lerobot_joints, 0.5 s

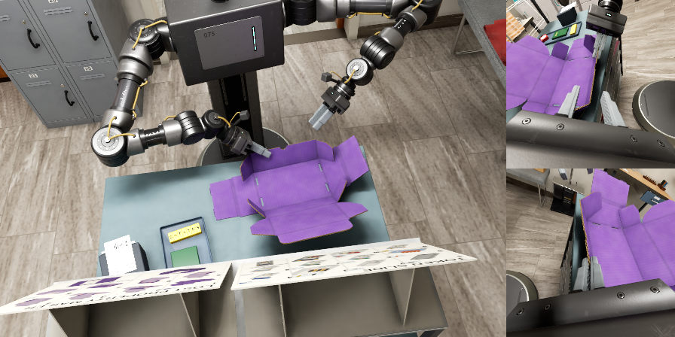R joints 77 30 -96 131 -27 -40 -125, 436 30 53, 36 75 -55, 85 -2 53, 3. L joints 97 74 -106 140 -27 -1 -134, 411 200 116, 31 -77 -56, -87 2 -50, 40. Torso joints 679. Base. Camera 1301 -112 1279, -55 6 -83, 23 97 -8
{"right_j1.pos": 76.6, "right_j2.pos": 30.0, "right_j3.pos": -96.1, "right_j4.pos": 131.0, "right_j5.pos": -27.4, "right_j6.pos": -40.1, "right_j7.pos": -124.5, "right_grip.pos": 2, "left_j1.pos": 96.5, "left_j2.pos": 74.3, "left_j3.pos": -106.0, "left_j4.pos": 139.8, "left_j5.pos": -26.5, "left_j6.pos": -0.9, "left_j7.pos": -134.2, "left_grip.pos": 36, "t1.pos": 679.1, "forward.pos": 0.0, "left.pos": 0.0, "turn_left.pos": 0.0}

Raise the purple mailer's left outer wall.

{"right_j1.pos": 76.6, "right_j2.pos": 30.0, "right_j3.pos": -96.2, "right_j4.pos": 130.9, "right_j5.pos": -27.6, "right_j6.pos": -40.2, "right_j7.pos": -124.3, "right_grip.pos": 0, "left_j1.pos": 90.5, "left_j2.pos": 68.9, "left_j3.pos": -107.1, "left_j4.pos": 139.4, "left_j5.pos": -22.0, "left_j6.pos": -9.1, "left_j7.pos": -138.7, "left_grip.pos": 39, "t1.pos": 679.1, "forward.pos": 0.0, "left.pos": 0.0, "turn_left.pos": 0.0}
